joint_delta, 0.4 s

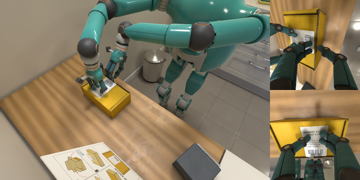R joints 99 53 -70 71 -92 89 -50, 614 -217 94, 3 -1 -100, -1 -100 1, 23, tips 0 -21 145, 12 20 146, -12 19 146. L joints 123 2 -90 63 -103 75 -90, 516 -214 100, 46 -2 -89, -89 2 -46, 13, tips 0 16 145, 12 -15 147, -12 -14 146. Torso joints 426. Base. Camera 834 188 655, -47 -38 -80, -64 77 1

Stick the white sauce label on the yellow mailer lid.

R493499499499498491498505t500499501i500500500m500505503 L499496500491501499494501t500501500i500500500m500500500 B500500500
